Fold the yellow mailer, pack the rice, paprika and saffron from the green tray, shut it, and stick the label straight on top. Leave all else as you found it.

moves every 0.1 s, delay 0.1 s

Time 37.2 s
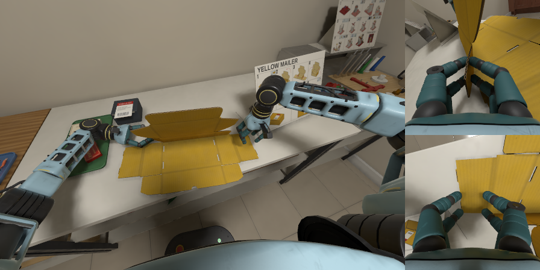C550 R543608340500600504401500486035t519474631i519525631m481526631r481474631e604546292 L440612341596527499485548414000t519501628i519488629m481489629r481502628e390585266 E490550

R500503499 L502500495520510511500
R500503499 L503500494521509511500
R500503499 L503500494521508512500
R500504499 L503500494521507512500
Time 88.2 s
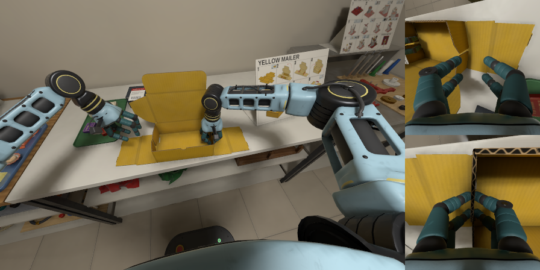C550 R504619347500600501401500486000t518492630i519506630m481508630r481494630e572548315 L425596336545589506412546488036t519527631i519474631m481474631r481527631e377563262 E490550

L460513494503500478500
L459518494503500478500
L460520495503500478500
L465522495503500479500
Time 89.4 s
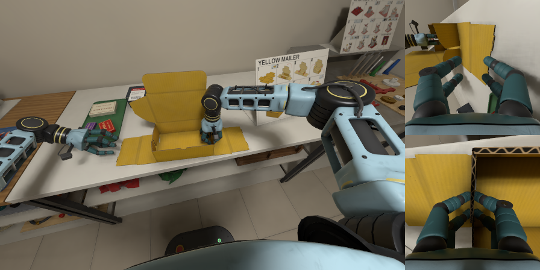C550 R504620347500600501401500486000t518492630i519506630m481508630r481494631e572548315 L403612333583554511446584493036t519527631i519474631m481474631r481527631e376574254 E490550

L501505500
L501511500
L502514500e501501501
L503513500
hold
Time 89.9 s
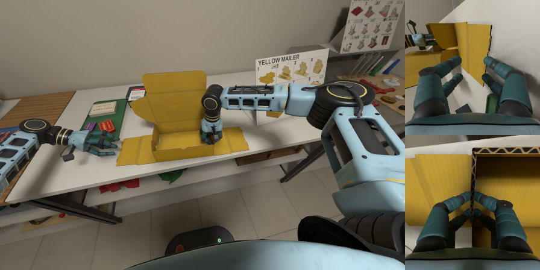C550 R504620347500600501401500486000t518492630i519506630m481508630r481494631e572548315 L403614333583554511446584493036t519527631i519474631m481474631r481527631e377574254 E490550

L503503500
L507501501
L512501501
L512500502
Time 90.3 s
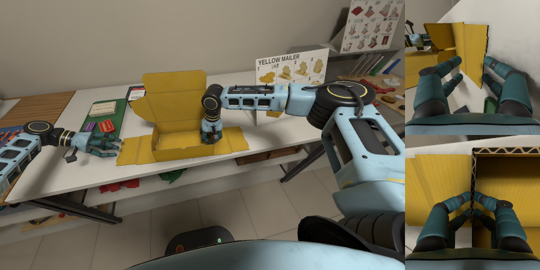C550 R504619347500600501401500486000t518492630i519506630m481508630r481494631e572548315 L404616333583554511446584493036t519526631i519474631m481474631r481526631e377574254 E490550

L509500502t500500501
L506500501
L505500501
L506494501r500499500
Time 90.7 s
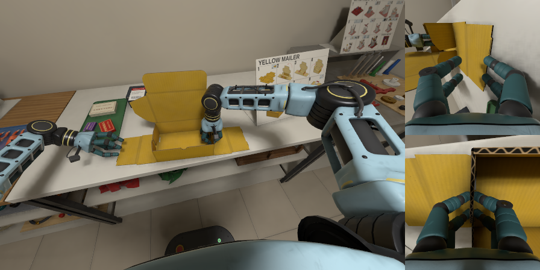C550 R504619347500600501401500486000t518492630i519506630m481507630r481494631e572548315 L406616334583555511446584492037t519527631i519474631m481474631r481527631e377574254 E490550

L507487501500500500500
L511479502500500503500
L515475502499500507500t500496499r500496499
L520473503499500511500t500495499i500504499m500505499r500494499
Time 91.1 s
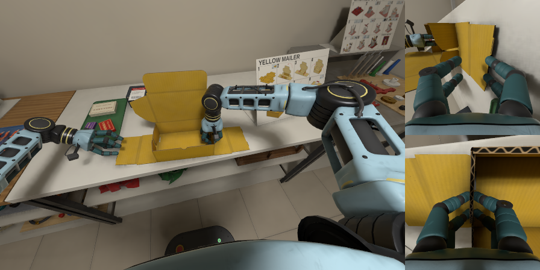C550 R504619347500600501401500486000t518492630i519506630m481507630r481494631e572548315 L407612334581557511443582492040t519530632i519474631m481474631r481529632e376572253 E490550

R502510498 L525474504498500514500t500491498i500509498m500510498r500489498
L529476504498500514500t500490498i500512497m500513497r500486497
L530480504498500513500t500490498i500511497m500511497r500486497
L523488503499500508500t500496499i500504499m500503499r500492498
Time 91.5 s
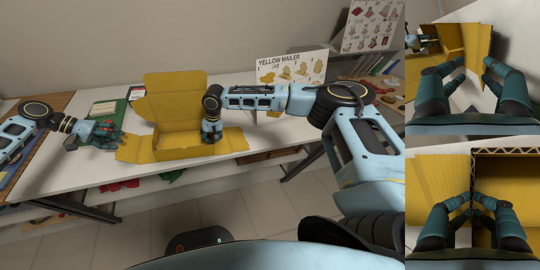C550 R504619347500600501401500486000t518492630i519506630m481507630r481494631e572548315 L412604335571569510431572490027t519523630i519480629m481481630r481523630e375568253 E490550

L511493502500500505500t500501501i500498501m500497501r500500501
L490493499500500505500t500507502i500488503m500488503r500510503
L474493497499500509500t500507502i500489503
L466504495498500512500
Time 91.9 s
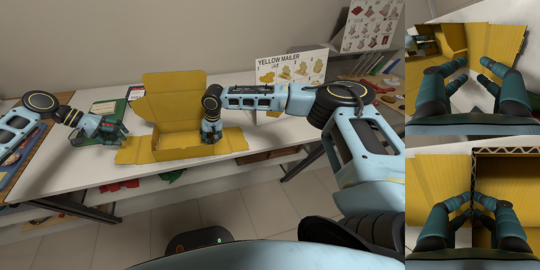C550 R504619347500600501401500486000t518492630i519506630m481507630r481494631e572548314 L416600335565576509425566490023t519521630i519482629m481482630r481518630e374566254 E490550

L467520495498500514500
L478535497498500514500r500502500e500501499
L490542499498500513500e501502501
L499532500498500509500e502503502
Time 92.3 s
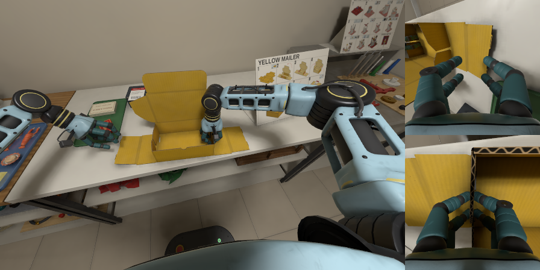C550 R504620347500600501401500486000t518492630i519506630m481507630r481494631e572548315 L405608333552585507416552489035t519526631i519474631m481475631r481525631e374565253 E490550

L501517500
L501505500500500502500
L501501500
hold
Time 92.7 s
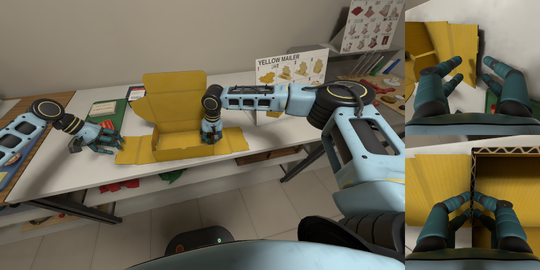C550 R504620347500600501401500486000t518492630i519506630m481507630r481494631e572548314 L404614333547588506413547488035t519526631i519474631m481474631r481526631e374566254 E490550

hold
hold
Rt500509496i500487494m500485493r500517492 L508506501
Rt500516491i500477486m500475485r500527484 L516512502
Rt500520488i500471481m500469480r500532478 L524512503
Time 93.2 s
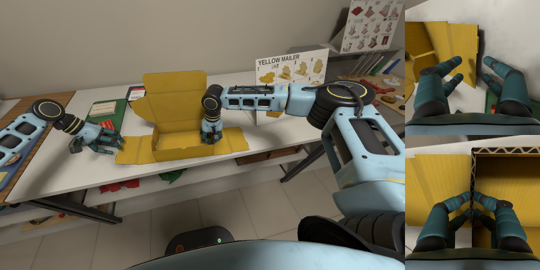C550 R504620347500600501401500486000t518492630i519506630m481507630r481494631e572548315 L405614334547588507413547488035t519526631i519474631m481474631r481526631e374566254 E490550

Rr500532478 L528505504
Rt500520489i500471481m500469480r500532478 L526489504500500498500
L522474503501500495500
L519462503502500489500
